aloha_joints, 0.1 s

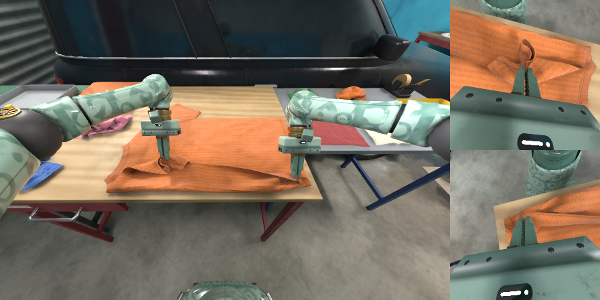R joints 102 36 -106 82 162 -126 89, 458 -228 835, -62 0 -79, 0 100 -1, 3. L joints 98 27 -93 64 164 -140 94, 520 205 851, -57 -1 -82, 0 100 -1, 4. Torso joints 219. Base. Head 0 49. Camera 199 0 1249, 66 0 -75, 0 -100 0
[1.702, 0.471, -1.631, 1.121, 2.861, -2.448, 1.641, 0.04, 1.786, 0.635, -1.854, 1.431, 2.829, -2.191, 1.546, 0.03, 0.219, 0.000, 0.000, 0.000, 0.000, 0.850]

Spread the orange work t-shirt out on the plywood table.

[1.748, 0.521, -1.617, 1.235, 2.852, -2.421, 1.689, 0.05, 1.789, 0.651, -1.856, 1.448, 2.827, -2.191, 1.546, 0.00, 0.219, 0.000, 0.000, 0.000, 0.000, 0.848]
